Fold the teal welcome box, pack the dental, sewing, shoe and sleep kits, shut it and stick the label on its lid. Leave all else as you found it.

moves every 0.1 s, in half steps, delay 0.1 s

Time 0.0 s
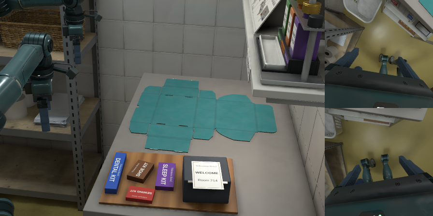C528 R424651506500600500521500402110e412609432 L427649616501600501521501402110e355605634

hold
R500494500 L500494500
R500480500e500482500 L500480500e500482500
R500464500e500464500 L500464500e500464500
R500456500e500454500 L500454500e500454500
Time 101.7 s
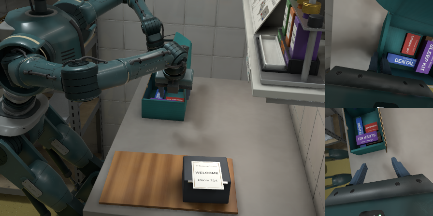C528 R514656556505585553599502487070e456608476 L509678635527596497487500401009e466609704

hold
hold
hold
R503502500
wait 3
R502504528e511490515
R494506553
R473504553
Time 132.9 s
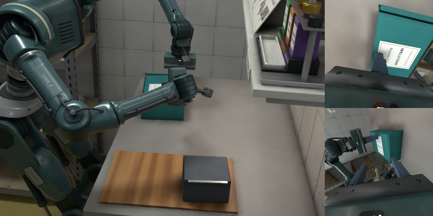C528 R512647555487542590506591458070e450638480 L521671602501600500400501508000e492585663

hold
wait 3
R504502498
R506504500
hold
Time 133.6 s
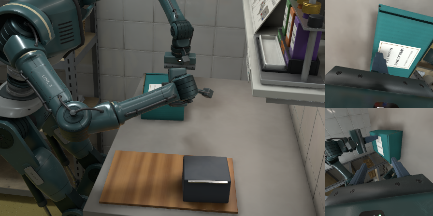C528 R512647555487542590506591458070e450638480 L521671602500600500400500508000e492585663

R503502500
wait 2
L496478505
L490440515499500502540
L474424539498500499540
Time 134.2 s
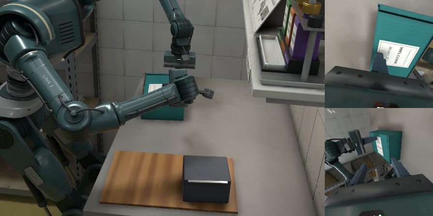C528 R513648555487542590506591458070e450639480 L520663604500600500400500508004e491582666

L456440565498500499540e457460577
L448456582500500500540e448468587
L445462585500500500540e442480588
L444464583502500501540e437490588
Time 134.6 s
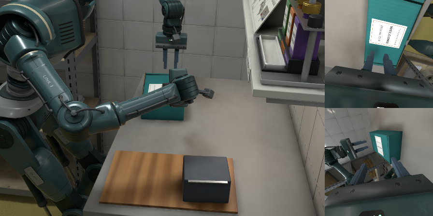C528 R513648555487542590506591458070e450638480 L509654620501600500400501508040e481576683

L444466583502500501535e431498586
L444466583e426518589
L447466579e427536585
L467478551e453526552
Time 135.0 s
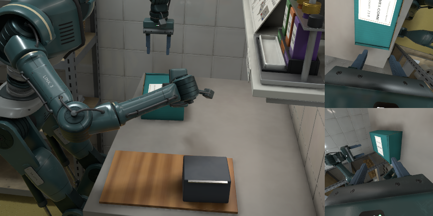C528 R512647555487542590506591458070e450638480 L498647637501600500400501508070e466579702

hold
hold
hold
hold
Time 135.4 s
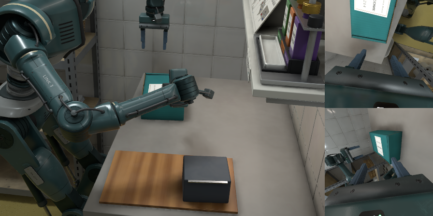C528 R513648555487542590506591458070e450638480 L497647638501600500400500508070e464580704

hold
L500500503
hold
hold
hold
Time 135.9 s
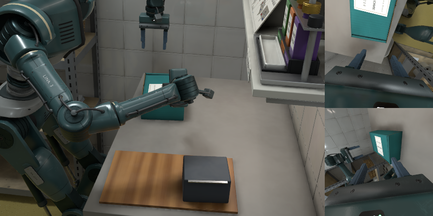C528 R513648555487542590506591458070e450638480 L497647638500600500400500508070e463580704

hold
hold
hold
hold
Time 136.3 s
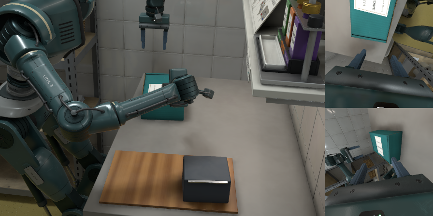C528 R513648555487542590506591458070e450638480 L497647638500600500400500508070e463580704

hold
hold
hold
hold
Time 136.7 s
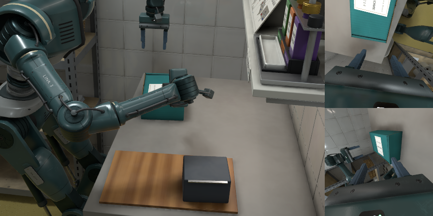C528 R513648555487542590506591458070e450638480 L497647638500600500400500508070e463580704

done
